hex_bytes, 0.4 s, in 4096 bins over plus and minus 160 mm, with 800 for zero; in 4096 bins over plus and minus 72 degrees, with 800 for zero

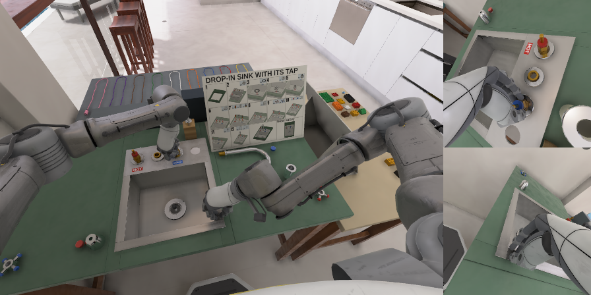R -10 627 239, 0 100 0, -100 0 1, 4, tips 17 41 134, 26 61 136, 7 61 135, -11 44 71. L -189 604 500, 17 91 38, 35 -42 84, 21, tips 15 -32 134, 26 -67 135, 7 -71 135, -11 -47 60. Base. Head -12 50. Camera 1496, 0 77 64, 100 0 0

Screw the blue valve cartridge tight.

800800800800800800E8E8008008008008008008008008008008008008048017FD7FD87471CC357F789B8238077C68078007A181A800800800800800800800800
